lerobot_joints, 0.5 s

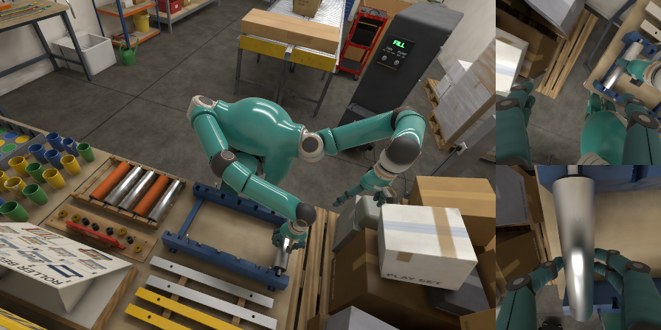R joints 116 -10 -80 50 -79 85 -8, 353 257 90, -3 -1 -100, 1 -100 1, 40, tips 0 -29 145, 12 29 146, -12 29 146. L joints 63 133 -28 117 -47 99 -43, 253 418 337, 0 0 -100, 45 -89 0, 126, tips 0 75 145, 12 -74 147, -12 -74 147. Torso joints 467. Base. Camera 789 137 930, -67 -12 -73, -31 94 12
{"right_j1.pos": 115.9, "right_j2.pos": -10.2, "right_j3.pos": -80.0, "right_j4.pos": 50.0, "right_j5.pos": -78.6, "right_j6.pos": 84.8, "right_j7.pos": -7.6, "right_grip.pos": 32, "right_thumb_x.pos": 0.0, "right_thumb_y.pos": -28.8, "right_thumb_z.pos": 145.1, "right_index_x.pos": 11.5, "right_index_y.pos": 28.7, "right_index_z.pos": 146.3, "right_middle_x.pos": -11.5, "right_middle_y.pos": 28.7, "right_middle_z.pos": 146.3, "left_j1.pos": 63.3, "left_j2.pos": 133.1, "left_j3.pos": -28.4, "left_j4.pos": 116.9, "left_j5.pos": -46.9, "left_j6.pos": 99.4, "left_j7.pos": -43.1, "left_grip.pos": 100, "left_thumb_x.pos": 0.0, "left_thumb_y.pos": 75.1, "left_thumb_z.pos": 145.4, "left_index_x.pos": 11.5, "left_index_y.pos": -74.1, "left_index_z.pos": 146.5, "left_middle_x.pos": -11.5, "left_middle_y.pos": -74.1, "left_middle_z.pos": 146.5, "t1.pos": 467.4, "forward.pos": 0.0, "left.pos": 0.0, "turn_left.pos": 0.0}

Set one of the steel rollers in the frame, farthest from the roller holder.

{"right_j1.pos": 114.7, "right_j2.pos": -10.4, "right_j3.pos": -80.8, "right_j4.pos": 50.3, "right_j5.pos": -79.2, "right_j6.pos": 83.7, "right_j7.pos": -7.4, "right_grip.pos": 20, "right_thumb_x.pos": 0.0, "right_thumb_y.pos": 3.6, "right_thumb_z.pos": 131.6, "right_index_x.pos": 11.5, "right_index_y.pos": 3.7, "right_index_z.pos": 138.3, "right_middle_x.pos": -11.5, "right_middle_y.pos": 4.3, "right_middle_z.pos": 138.3, "left_j1.pos": 63.3, "left_j2.pos": 133.1, "left_j3.pos": -28.4, "left_j4.pos": 116.9, "left_j5.pos": -46.9, "left_j6.pos": 99.4, "left_j7.pos": -43.0, "left_grip.pos": 100, "left_thumb_x.pos": 0.0, "left_thumb_y.pos": 75.1, "left_thumb_z.pos": 145.4, "left_index_x.pos": 11.5, "left_index_y.pos": -74.1, "left_index_z.pos": 146.5, "left_middle_x.pos": -11.5, "left_middle_y.pos": -74.1, "left_middle_z.pos": 146.5, "t1.pos": 467.6, "forward.pos": 0.0, "left.pos": -0.1, "turn_left.pos": 0.0}
